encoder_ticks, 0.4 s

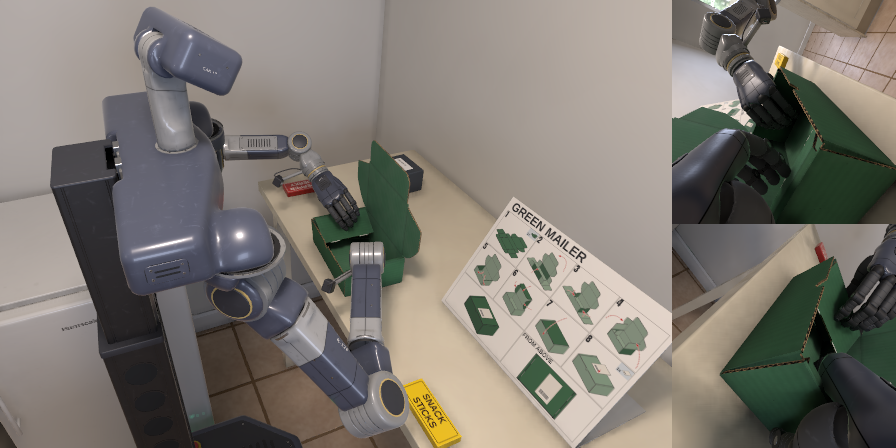R joints 38 46 -90 107 42 -58 -32, 434 21 19, 44 -1 -90, 2 100 0, 6, tips 13 37 123, 21 57 124, 4 57 125, -13 57 121, -27 60 109. L joints 84 67 -95 98 118 -60 -105, 441 231 66, 46 -25 -85, 14 97 -21, 49, tips 13 -14 124, 21 -78 125, 4 -79 125, -12 -75 122, -27 -77 109. Torso joints 624. Base. Camera -25 -803 881, 32 74 -59, 92 -38 2
2480,2577,1025,3265,2531,1391,1682,6,13,37,123,21,57,124,4,57,125,-13,57,121,-27,60,109,3003,2808,963,3158,3392,1362,848,49,13,-14,124,21,-78,125,4,-79,125,-12,-75,122,-27,-77,109,624,0,0,2048

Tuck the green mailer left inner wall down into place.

2478,2576,1024,3259,2535,1396,1679,0,13,45,121,20,56,123,4,55,124,-13,57,121,-27,59,109,3004,2825,884,3206,3261,1486,918,29,16,-26,123,21,-72,125,4,-76,124,-12,-73,122,-27,-75,109,625,0,0,2048
